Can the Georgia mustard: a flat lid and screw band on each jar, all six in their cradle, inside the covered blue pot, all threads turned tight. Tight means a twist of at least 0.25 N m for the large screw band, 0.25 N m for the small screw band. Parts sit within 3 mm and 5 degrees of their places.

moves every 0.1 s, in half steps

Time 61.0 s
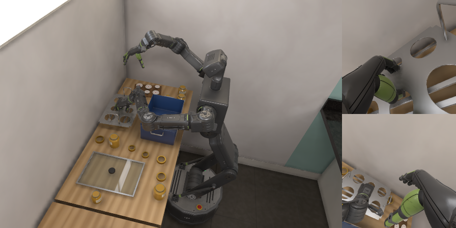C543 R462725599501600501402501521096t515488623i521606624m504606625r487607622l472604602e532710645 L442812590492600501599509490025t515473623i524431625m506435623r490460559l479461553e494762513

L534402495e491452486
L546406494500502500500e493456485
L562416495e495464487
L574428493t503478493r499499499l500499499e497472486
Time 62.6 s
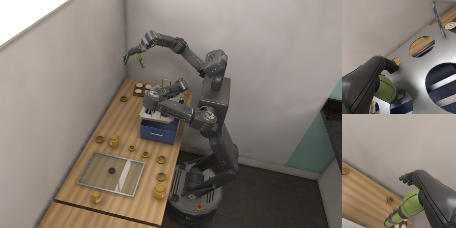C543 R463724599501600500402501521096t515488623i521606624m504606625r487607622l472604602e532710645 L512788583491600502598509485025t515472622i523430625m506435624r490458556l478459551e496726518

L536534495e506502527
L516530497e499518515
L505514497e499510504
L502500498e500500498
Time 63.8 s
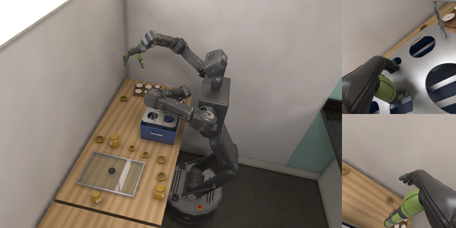C543 R462725599501600501402501521096t515488623i521606624m504606625r487607622l472604602e532710645 L515799583487599499598513485025t514473622i524431624m506435624r490457556l478459551e497730526

L504514497
L504514497e499524504
L502506498
L502500498
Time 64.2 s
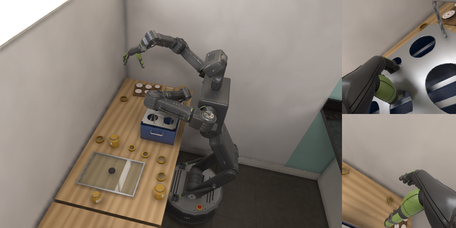C543 R462725599501600500402501521096t515488623i521606624m504606625r487607622l472604602e532710645 L515803582485599498598514485025t514473622i524432624m506435624r490457556l478459551e497734528

hold
hold
L504496499500498500500e500510500
L504498499e498522498
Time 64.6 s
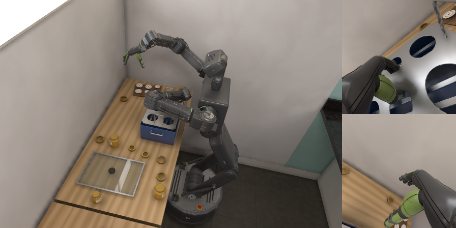C543 R463725599501600501402501521096t515488623i521606624m504606625r487607622l472604602e532710645 L515803582486599498598514486025t514473622i524432624m506435624r490457556l478459551e497735528

L502500500500498500500e495526495
L502500498500498500500e497522496
L502510498
L502520498
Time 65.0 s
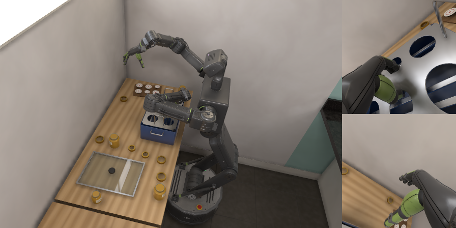C543 R462725599501600501402501521096t515488623i521606624m504606625r487607622l472604602e532710645 L515806582486599498598514487025t514473622i524432624m506435624r490457556l478459551e496740528

R504498497 L504530499e498538498
Re497502496 L504536499e498552498
L502548498t504479494e501560496
L501556496e503558495
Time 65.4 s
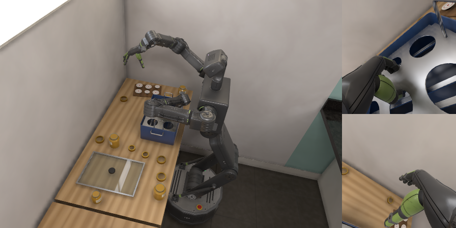C543 R462725599501600500402501521096t515488623i521606624m504606625r487607622l472604602e532710645 L515816582486599498598514487025t515473622i524432624m506435624r490457556l478459551e496750528

L502560498e505558495
L502556498
L504544497
L504528499e505530495
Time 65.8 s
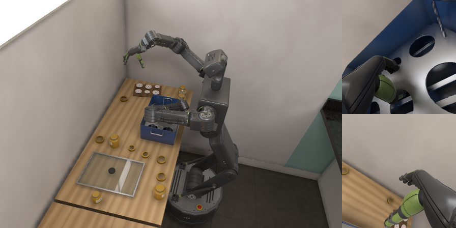C543 R462725599501600501402501521096t515488623i521606624m504606625r487607622l472604602e532710645 L515828582486599498598514487025t516473622i524432624m506436624r490457556l478459551e497761527

L504510499e505524495
L502498498e501508496
Le500498498
hold
hold
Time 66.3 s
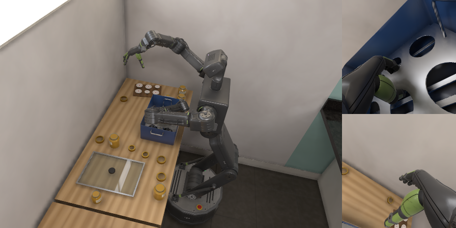C543 R462725599501600500402501521096t515488623i521606624m504606625r487607622l472604602e532710645 L515829582486599498598514487025t516473622i524432624m506436624r490457556l478459551e498764527

hold
L502500498
L500506498498502500500
L500506498t501479494i497516496m500508497
L502504498
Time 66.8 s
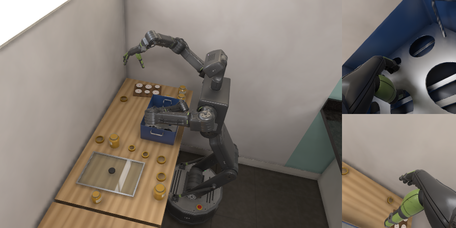C543 R462725599501600501402501521096t515488623i521606624m504606625r487607622l472604602e532710645 L514831582485599497598514486025t515473622i524432624m506436624r490457556l478459551e498765526

L504502497
L504502497
hold
hold
hold
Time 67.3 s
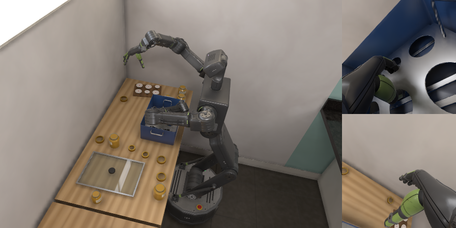C543 R463725599501600501402501521096t515488623i521606624m504606625r487607622l472604602e532710645 L515832582485599497598514486024t514472622i523431624m506436624r490457556l478459551e498765526

hold
R503500493498500498500
R503504487493498497500
R504510481489496496500
R507514476485494495500e497510505
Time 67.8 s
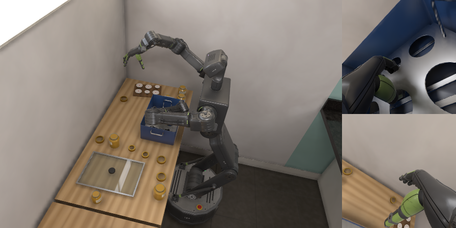C543 R463726597503600496402503519096t515488623i521606624m504606625r487607622l472604602e531711645 L515832582485599497598514486024t514472622i523431624m506436624r490457556l478459551e498765526

R510516469478494492500e497510507
R512518461473494489500e495514507 L502500500
R515520454468492486500e493516506
R518520449464492483500e496520509
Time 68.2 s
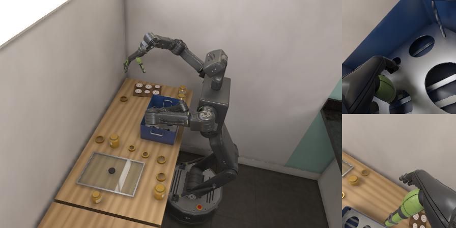C543 R465730588511597478402514512096t515488623i521606624m504606625r487607622l472604602e530714647 L515832582485599497598514486024t514472622i523431624m506436624r490457556l478459551e498765526

R523518444459494480500e494524509
R528510441455494479500e494526511
R532504438450496476500e494528511
R534496438445498471500e495530513
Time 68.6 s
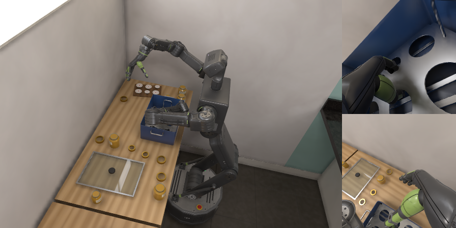C543 R471733575527581449405532501096t515488623i521606624m504606625r487607622l472604602e530719649 L515832582485599497598514486024t514472622i523431624m506436624r490457556l478459551e498765526

R534486438442500465500e494530511
R535474444438502460500e497534515
R534464448435504454500e497538515
R528450457432506451500e497538515
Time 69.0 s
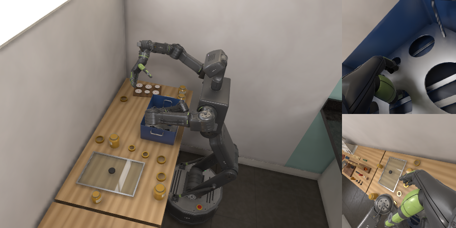C543 R479727561544540420418554482096t515488623i521606624m504606625r487607622l472604602e529726652 L515832582485599497598514486024t514472622i523431624m506436623r490457556l478459551e498765526

R518436468431508443500e499542515
R508424478427512434500e496542511
R492416491425514424500e501548514 Lt504480495i499517495
R473412510422514412500e498550509
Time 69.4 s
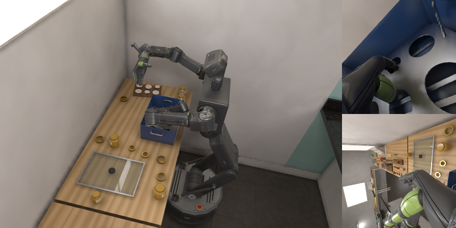C543 R480709556539472412446570454096t515488623i521606624m504606625r487607622l472604602e529735655 L515832582485599497598514486024t514472622i523432624m506436623r490457556l478459551e498765527

R455416530420512400500e497556507
R437432548417510389500e497562505
R421454564418504382500e501560506
R410484576419496378500
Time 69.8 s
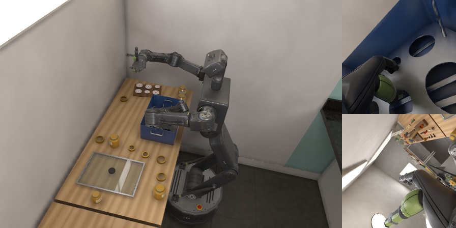C543 R464692567485417447495554416096t515488623i521606624m504606625r487607622l472604602e529746657 L515832582485599497598514486023t515473623i524433624m506437623r490457556l478459551e498765527

R406516579419490376500
R408550577418486374500
R418580566420482374500
R432604555421480378500
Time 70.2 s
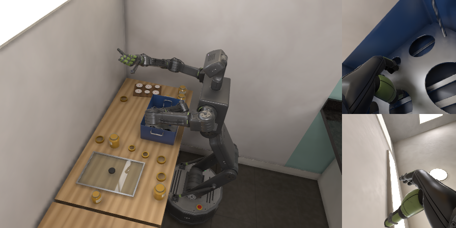C543 R442702585417446486525485404096t515488623i521606624m504606625r487607622l472604602e531759658 L515832582485599497598514486023t515473623i524433624m506437623r490457556l478459551e498765527

R448622544424480381500
R463638538431486384500e518542508
R480642541444494389500e521532514
R494638548463502402500e525518521
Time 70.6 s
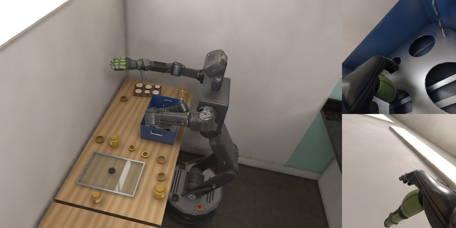C543 R432734595404523486494429429096t515488623i521606624m504606625r487607622l472604602e535768661 L515832582485599497598514486023t515473623i524433624m506437623r490457556l478459551e498766527

R507624562482508416500e524500528
R517612572497512427500e525490532
R529600578502514434500e525486532
R536588576506514440500e525484530
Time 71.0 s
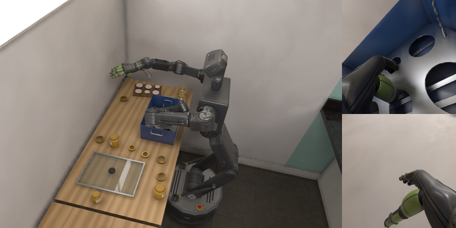C543 R436761610430570489450440437096t515488623i521606624m504606625r487607622l472604602e542767667 L515832582485599497598514486023t515473623i524433624m506437623r490457556l478459551e498765527

R546576572506512443500e524484528
R553566567507510447500
R556556562506510452500
R556546554503508456500
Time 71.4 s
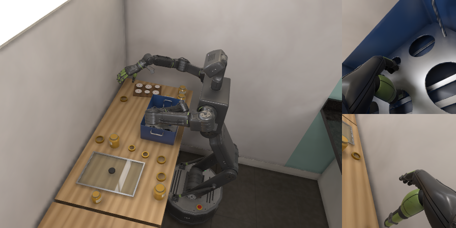C543 R447778626462592497426468441096t515488623i521606624m504606625r487607622l472604602e547764673 L515832582485599497598514486023t515473623i524433624m506437623r490457556l478459551e498766527

R555538546502508461500
R553530540503506465500 Lt501479494m500506498
R548522535502504471500
R543516528501504475500
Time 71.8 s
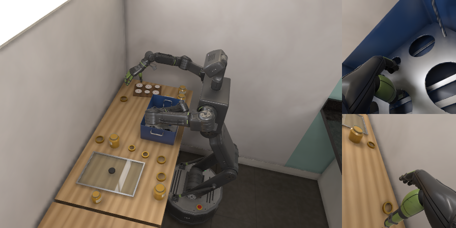C543 R459786635487599499418488444096t515488623i521606624m504606625r487607622l472604602e551762677 L515832582485599497598514486023t515473622i524433624m506437623r490457556l478459551e498766526

R537512521502504479500
R529506512501502484500
R520504508502502489500
R511500504501500494500
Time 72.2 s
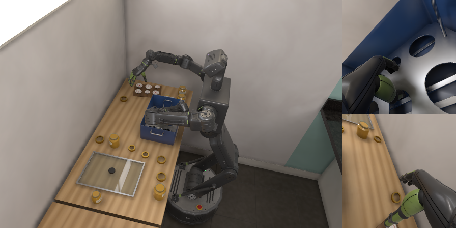C543 R466788639499600500416499446096t515488623i521606624m504606625r487607622l472604602e553761678 L515832582485599497598514486023t514473622i524433624m506437623r490457556l478459551e498766526

hold
R502496498500500500500
hold
R502498498
hold
Lt503479494
R503496495
